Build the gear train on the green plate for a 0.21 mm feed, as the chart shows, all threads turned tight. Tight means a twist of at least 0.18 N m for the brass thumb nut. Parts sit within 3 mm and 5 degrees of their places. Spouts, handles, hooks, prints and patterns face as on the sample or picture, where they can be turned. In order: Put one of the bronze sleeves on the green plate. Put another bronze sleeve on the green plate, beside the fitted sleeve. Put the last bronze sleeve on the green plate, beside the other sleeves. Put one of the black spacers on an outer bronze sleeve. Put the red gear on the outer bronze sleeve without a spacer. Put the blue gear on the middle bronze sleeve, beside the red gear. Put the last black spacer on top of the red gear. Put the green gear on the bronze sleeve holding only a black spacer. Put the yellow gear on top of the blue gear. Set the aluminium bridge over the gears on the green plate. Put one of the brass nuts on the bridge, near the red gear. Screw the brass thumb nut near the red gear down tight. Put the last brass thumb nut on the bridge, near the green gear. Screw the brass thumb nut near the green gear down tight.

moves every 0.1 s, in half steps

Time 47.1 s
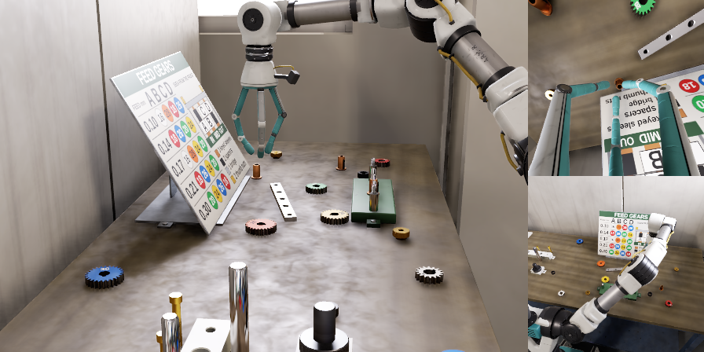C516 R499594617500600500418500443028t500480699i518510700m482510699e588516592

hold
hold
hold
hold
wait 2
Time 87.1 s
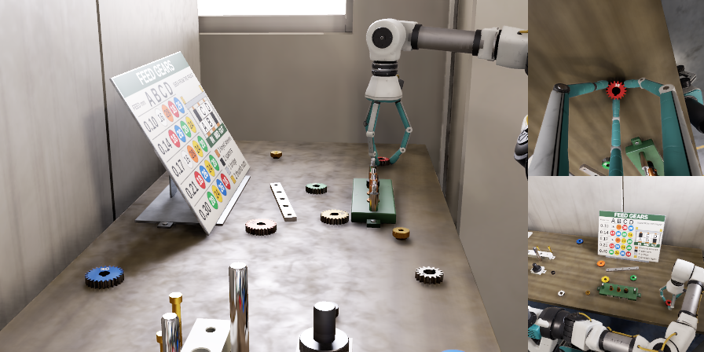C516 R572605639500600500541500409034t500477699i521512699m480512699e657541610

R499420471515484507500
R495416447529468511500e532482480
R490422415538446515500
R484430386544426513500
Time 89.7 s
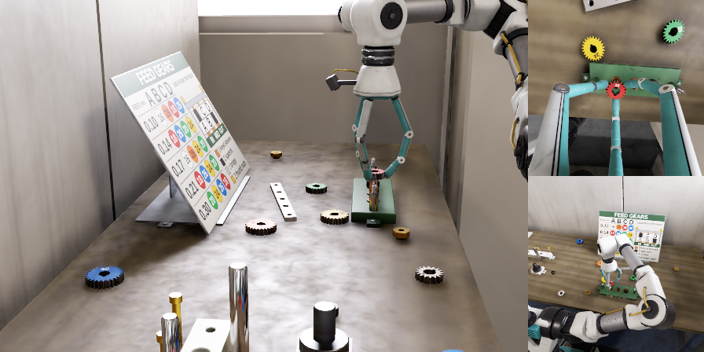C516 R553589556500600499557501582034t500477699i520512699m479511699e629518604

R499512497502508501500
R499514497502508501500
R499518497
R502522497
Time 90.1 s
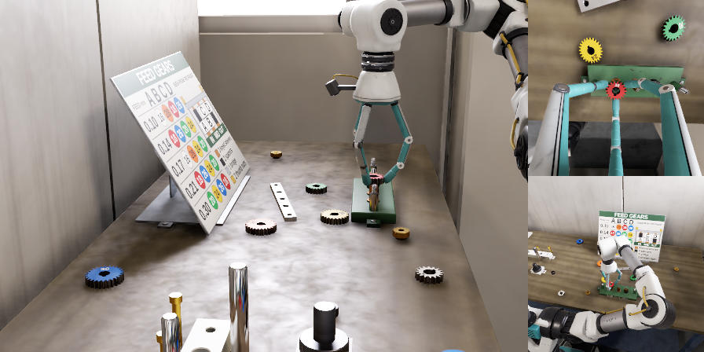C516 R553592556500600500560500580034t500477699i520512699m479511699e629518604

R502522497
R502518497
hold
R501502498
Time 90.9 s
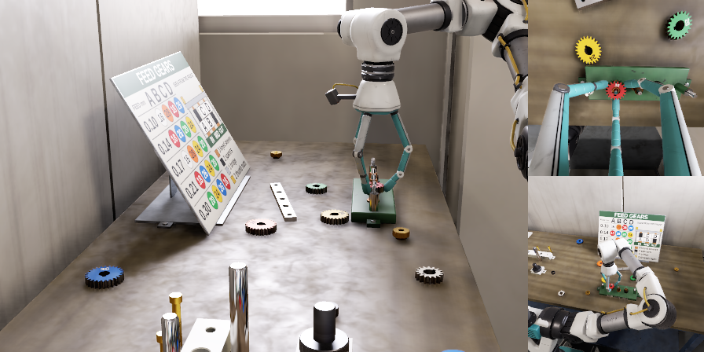C516 R553596556500600500561500580034t500477699i520512699m479512699e628520604

R501506498
R501516498
R501522498
R501524498
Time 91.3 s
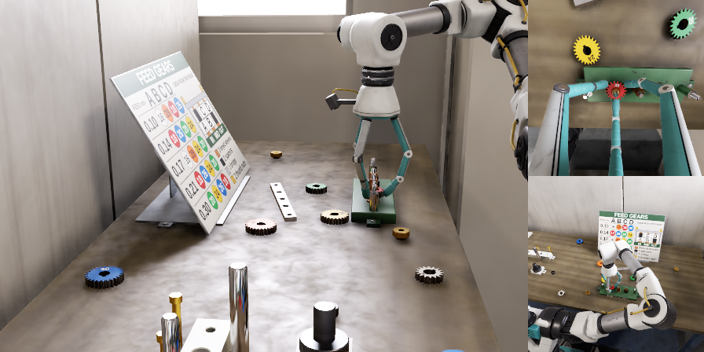C516 R553599556500600500561500580034t500477699i520512699m479512699e628520605

hold
hold
hold
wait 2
R501500498t500505499i494496498m507496498
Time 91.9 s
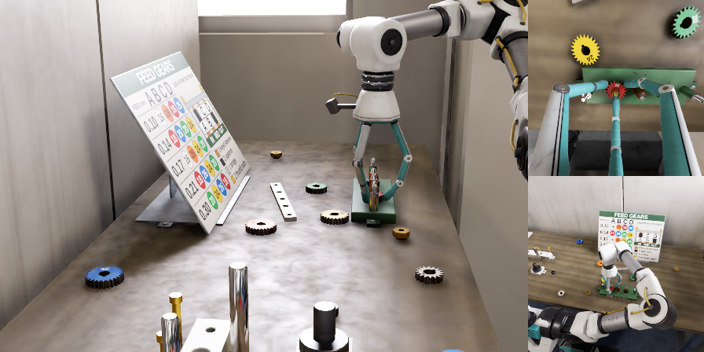C516 R553601556500600500561500580034t500477699i520512699m479512699e628521605

Rt500501500i500500501m500500501
Rt500499500i501500500m499500500
R501496498t500498500i501501500m499501500
R501484498i502501499m499501499
R502462497t500498500i503501500m498501500
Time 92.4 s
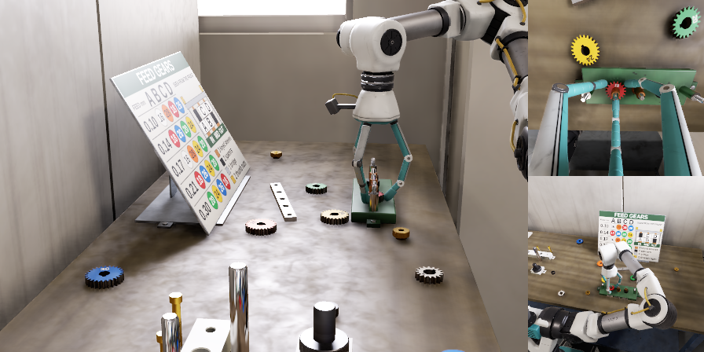C516 R553600556500600500561500579039t500474699i522513699m477513699e628521605

R502432497t500497500i503502500m497502500
R502410497i503502500
R502412497t500498500
R502430497
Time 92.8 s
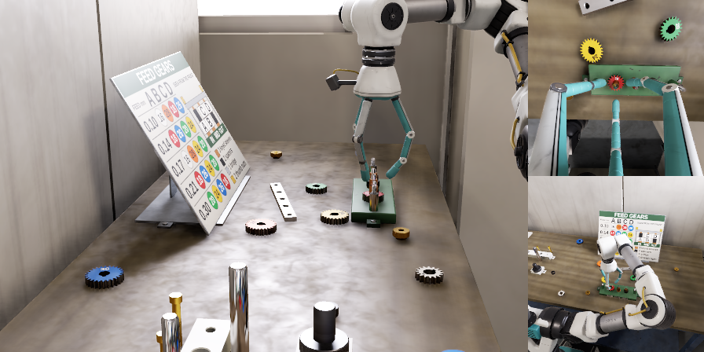C516 R553588556499600500561501579046t500471699i526515699m474514699e630517603

R502460497t500499500
hold
hold
hold
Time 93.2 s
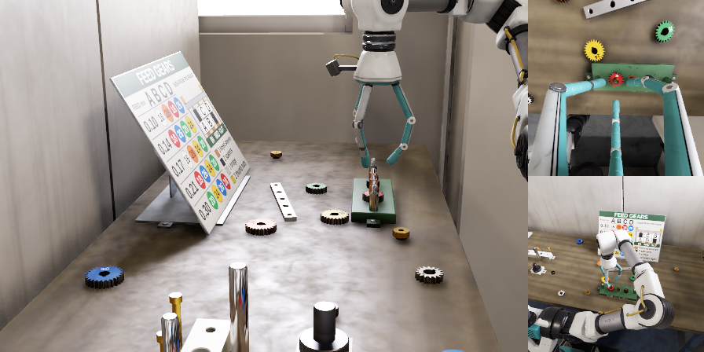C516 R553583556500600500561500580047t500470699i526515699m474514699e630515601

B499500500
B492505500
B479513500
Rm499501500 B467521501
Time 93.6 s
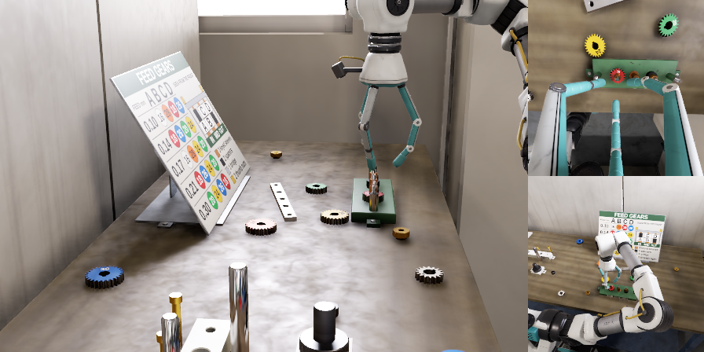C516 R558583553500600499561501579047t500470699i526515699m474514699e633515599

B462525501
B466523501
B477515500
B491504502
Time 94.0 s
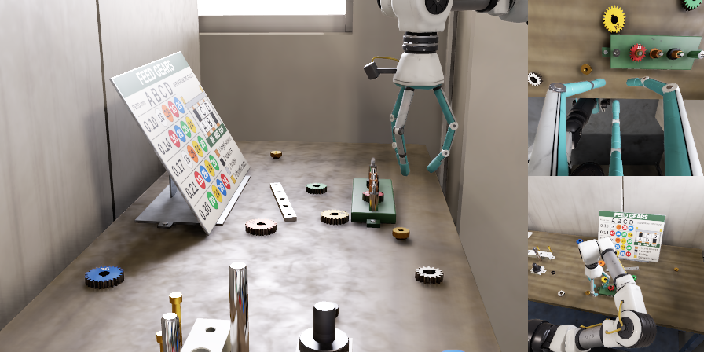C516 R569582540500600501560500580047t500470699i526515699m473515699e645515587

B500498509
R500502512 B502497520
B501499532
B500501544
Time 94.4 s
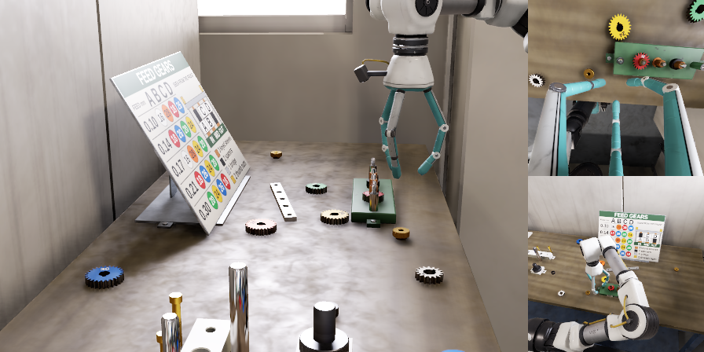C516 R563583538499600499555501583047t500470699i526515699m473515699e639516589

B500502554
B500502563
B500500571
B500500577
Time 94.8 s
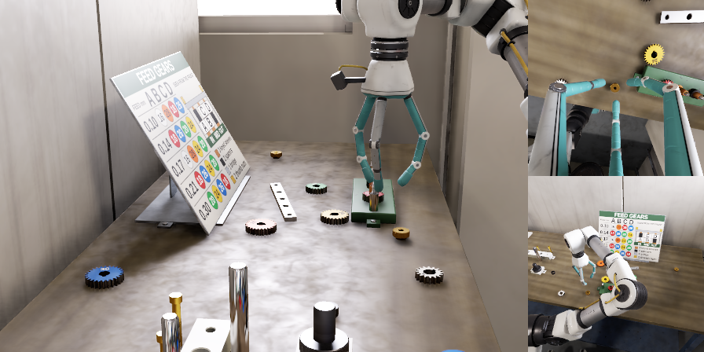C516 R550583517500600500539500592047t500470699i526515699m473515699e616515582

B500499581
B500500583
B500500583
B500500582
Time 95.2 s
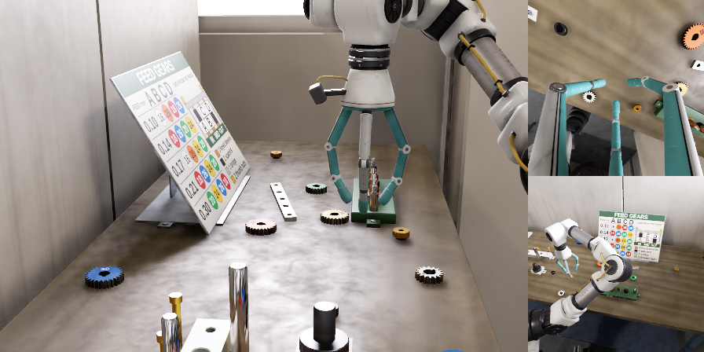C516 R539583491500600500516500599047t500470699i526515699m473515699e589515569

B500500579
B500500575
B500500568
B500500560
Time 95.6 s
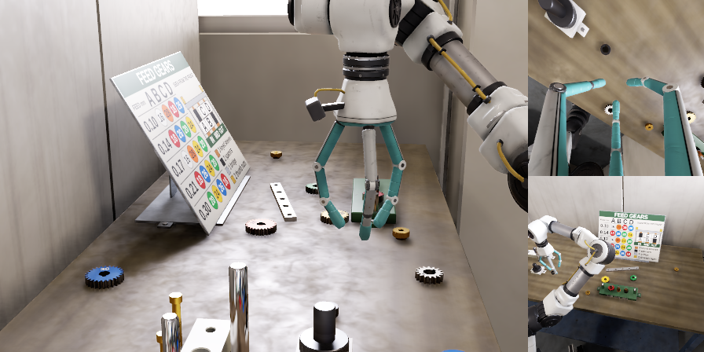C516 R534583465500600500496500600047t500470699i526515699m473515699e566515552

B500500551
B500500541
B500500529
B500500517
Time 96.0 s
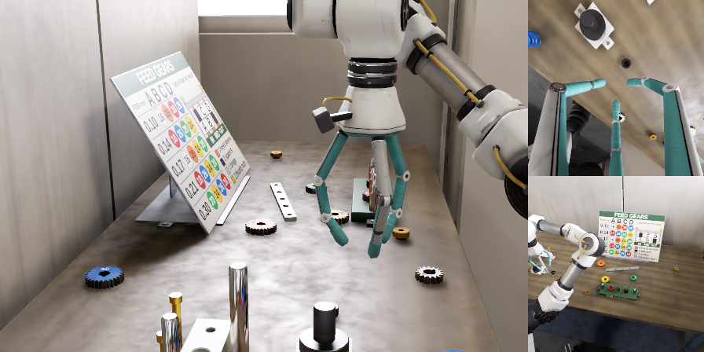C516 R534583452500600500485500599047t500470699i526515699m473515699e555515540

hold
hold
hold
hold
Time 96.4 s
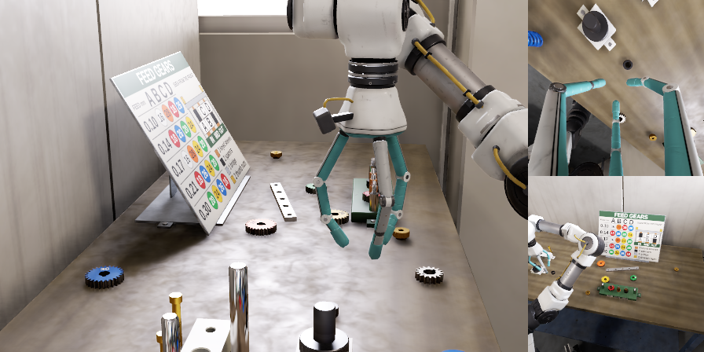C516 R534583452500600500484500599047t500470699i526515699m473515699e554515539

hold
R496492502500506504500t500494500i505503500m496502500
R487486506496512510500t500490500i509505500m492505500
R468480513490528520500
R447480521486544529500
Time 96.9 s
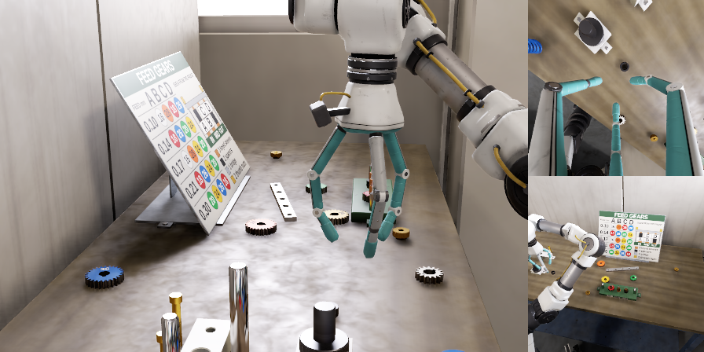C516 R531581453495600498491502600064t500461699i533519699m467519699e556516541

R417484530480566535500
R391488538478582536500
R367492542476596527500
R354494545475602517500
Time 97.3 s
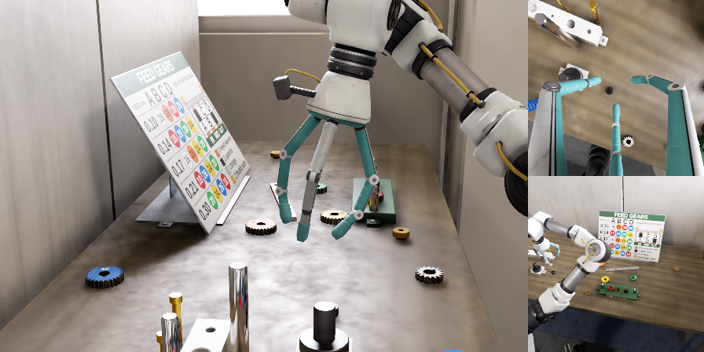C516 R513579458474596493533516593067t500460699i535520699m466520699e561519547

R345498547471606508500
R342502547471606505500
R343508550469608504500
R344512548467606503500
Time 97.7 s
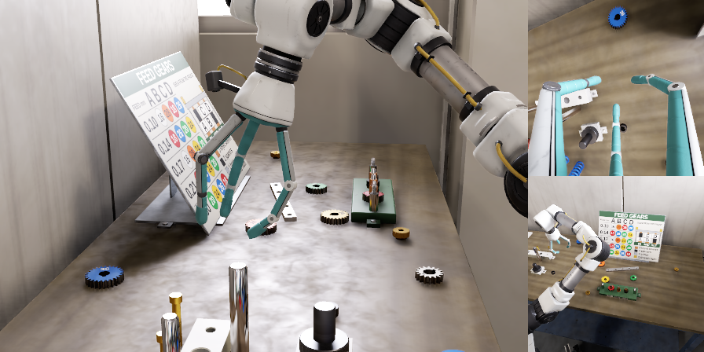C516 R485580467467594496580530551067t500460699i535520699m466520699e559517544

R342518547468606499500
R345522547469604492500
R356528541478594479500e419494407
R372532535483584468500
